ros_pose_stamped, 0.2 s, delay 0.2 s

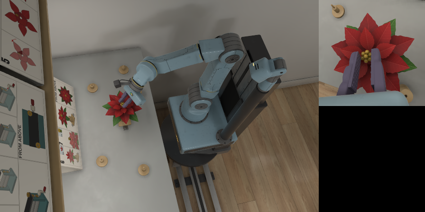R 460 41 168, 64 28 -72, 40 -92 -1, 19. Camera 517 626 1337, -16 -41 -90, -97 22 8
pose: {position: {x: 0.4602, y: 0.0411, z: 0.1682}, orientation: {x: -0.907, y: -0.189, z: -0.368, w: 0.080}}
gripper: {position: 0.0186}

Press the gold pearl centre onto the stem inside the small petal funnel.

pose: {position: {x: 0.4553, y: 0.0360, z: 0.1879}, orientation: {x: -0.907, y: -0.189, z: -0.368, w: 0.080}}
gripper: {position: 0.0336}
